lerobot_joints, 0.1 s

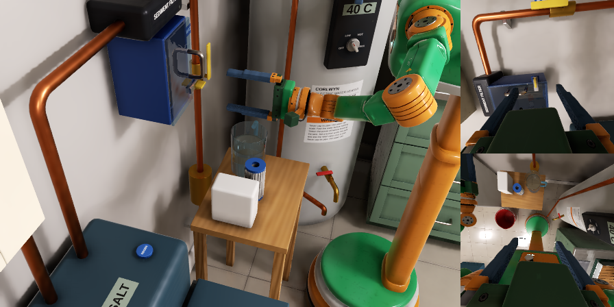R joints 152 3 -95 78 -29 101 -102, 228 19 1212, 0 0 -100, 0 -100 0, 80. L joints 63 85 -103 124 -53 -54 39, 461 289 1052, 100 0 -1, -1 0 -100, 80. Torso joints 834. Camera 217 1123 1593, 22 -74 -64, -96 -30 1
{"right_j1.pos": 151.7, "right_j2.pos": 3.0, "right_j3.pos": -95.1, "right_j4.pos": 77.9, "right_j5.pos": -29.0, "right_j6.pos": 100.8, "right_j7.pos": -101.7, "right_grip.pos": 100, "left_j1.pos": 62.5, "left_j2.pos": 84.9, "left_j3.pos": -103.5, "left_j4.pos": 124.2, "left_j5.pos": -53.2, "left_j6.pos": -54.3, "left_j7.pos": 39.2, "left_grip.pos": 100, "t1.pos": 833.6}

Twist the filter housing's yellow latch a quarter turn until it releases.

{"right_j1.pos": 151.7, "right_j2.pos": 3.0, "right_j3.pos": -95.1, "right_j4.pos": 77.9, "right_j5.pos": -29.0, "right_j6.pos": 100.8, "right_j7.pos": -101.7, "right_grip.pos": 100, "left_j1.pos": 62.6, "left_j2.pos": 85.0, "left_j3.pos": -103.4, "left_j4.pos": 124.0, "left_j5.pos": -53.4, "left_j6.pos": -53.8, "left_j7.pos": 39.5, "left_grip.pos": 100, "t1.pos": 833.6}
